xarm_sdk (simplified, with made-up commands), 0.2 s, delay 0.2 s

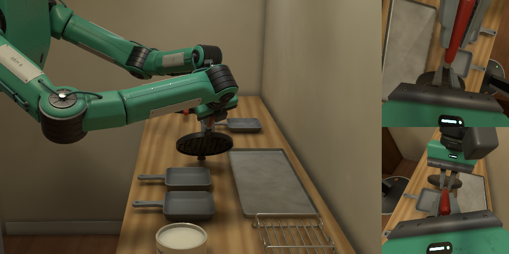R 688 -130 220, -11 75 -65, 90 36 26, 20. L 678 -65 171, 4 -30 -95, -99 -15 0, 16. Base. Camera 719 -1443 617, -6 95 -31, 100 7 1
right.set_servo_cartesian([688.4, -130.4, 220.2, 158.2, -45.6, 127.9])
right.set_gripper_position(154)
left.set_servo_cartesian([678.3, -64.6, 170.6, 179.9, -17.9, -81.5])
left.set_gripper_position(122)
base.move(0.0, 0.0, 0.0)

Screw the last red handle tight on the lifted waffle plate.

right.set_servo_cartesian([688.0, -130.7, 220.5, 209.7, -40.7, 57.9])
right.set_gripper_position(0)
left.set_servo_cartesian([678.7, -63.4, 173.6, 180.1, -18.0, -81.4])
left.set_gripper_position(0)
base.move(0.0, -0.1, 0.0)
